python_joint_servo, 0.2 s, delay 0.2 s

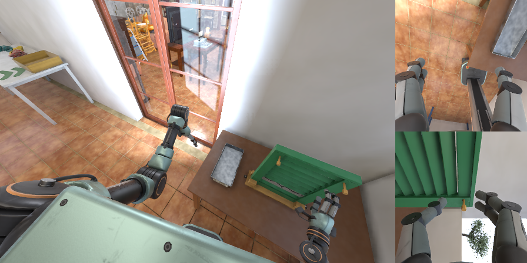R joints -38 27 107 -101 -37 127, 420 -441 380, 93 -36 0, 2 5 100, 53, tips 0 -36 145, 12 34 146, -12 34 146. L joints 25 0 83 0 -109 90, 545 236 332, 0 0 -100, 0 -100 0, 126, tips 0 75 145, 12 -74 147, -12 -74 147. Torso joints 937. Base. Head 17 50. Camera 129 22 980, 61 19 -77, 29 -96 0
right.servo_j([-0.659, 0.474, 1.864, -1.762, -0.638, 2.218])
right.gripper.move(0.053)
right.move_thumb(0.000, -0.036, 0.145)
right.move_index(0.012, 0.034, 0.146)
right.move_middle(-0.012, 0.034, 0.146)
left.servo_j([0.441, -0.003, 1.456, -0.003, -1.897, 1.571])
left.gripper.move(0.126)
left.move_thumb(0.000, 0.075, 0.145)
left.move_index(0.012, -0.074, 0.147)
left.move_middle(-0.012, -0.074, 0.147)
torso.move(0.937)
base.move(0.000, 0.000, 0.000)
head.move(0.297, 0.871)

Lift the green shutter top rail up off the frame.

right.servo_j([-0.658, 0.469, 1.867, -1.764, -0.635, 2.213])
right.gripper.move(0.054)
right.move_thumb(0.000, -0.037, 0.145)
right.move_index(0.012, 0.035, 0.146)
right.move_middle(-0.012, 0.035, 0.146)
left.servo_j([0.442, 0.002, 1.453, 0.002, -1.895, 1.571])
base.move(-0.028, -0.105, -0.140)
